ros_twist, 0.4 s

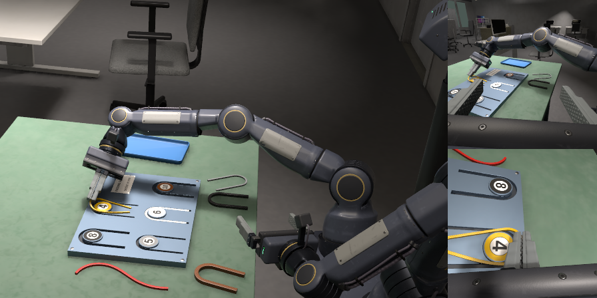R 719 -294 47, 35 72 -61, 93 -19 31, 1. L 349 69 217, 21 -98 -7, -97 -20 -10, 110. Camera 659 1161 989, -16 -86 -48, -99 14 8

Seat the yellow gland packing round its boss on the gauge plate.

right_twist: {linear: {x: -0.009, y: 0.001, z: -0.016}, angular: {x: 0.00, y: 0.01, z: 0.00}}
right_gripper: {position: 0.016}
left_twist: {linear: {x: 0.000, y: 0.000, z: 0.000}, angular: {x: 0.00, y: 0.00, z: 0.00}}
left_gripper: {position: 0.110}
